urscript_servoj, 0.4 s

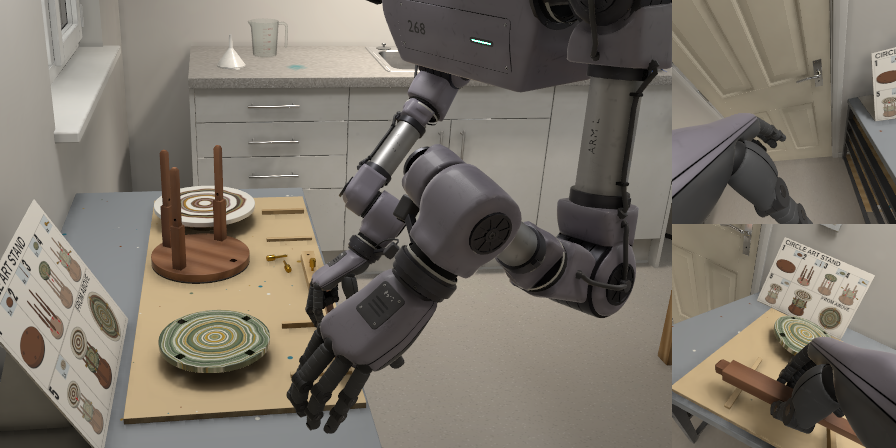R joints -57 13 106 146 14 -102, 78 -238 874, 12 22 -97, 87 -49 0, 16, tips 14 30 124, 22 61 126, 5 61 125, -12 41 57, -27 39 53. L joints 0 6 129 21 -97 8, 421 223 1147, -13 -25 -96, -99 13 10, 96, tips 15 12 123, 26 -105 124, 5 -106 125, -16 -106 122, -40 -102 103. Torso joints 784. Base. Camera 880 775 1629, -57 -72 -39, -79 61 3
servoj([-0.9926, 0.2201, 1.8480, 2.5467, 0.2444, -1.7884]) # right
rq_move(213) # right
set_thumb([0.014, 0.030, 0.124]) # right
set_index([0.022, 0.061, 0.126]) # right
set_middle([0.005, 0.061, 0.125]) # right
set_ring([-0.012, 0.041, 0.057]) # right
set_little([-0.027, 0.039, 0.053]) # right
servoj([-0.0009, 0.0968, 2.2477, 0.3653, -1.6846, 0.1477]) # left
rq_move(0) # left
set_thumb([0.015, 0.012, 0.123]) # left
set_index([0.026, -0.105, 0.124]) # left
set_middle([0.005, -0.106, 0.125]) # left
set_ring([-0.016, -0.106, 0.122]) # left
set_little([-0.040, -0.102, 0.103]) # left
set_torso([0.784])
set_base([0.000, 0.000, 0.0000])

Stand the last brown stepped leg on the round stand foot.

servoj([-1.0191, 0.2349, 1.9047, 2.5149, 0.2850, -1.7757]) # right
rq_move(252) # right
set_thumb([0.019, 0.064, 0.110]) # right
set_index([0.020, 0.042, 0.118]) # right
set_middle([0.005, 0.044, 0.117]) # right
set_ring([-0.011, 0.041, 0.057]) # right
set_little([-0.027, 0.040, 0.051]) # right
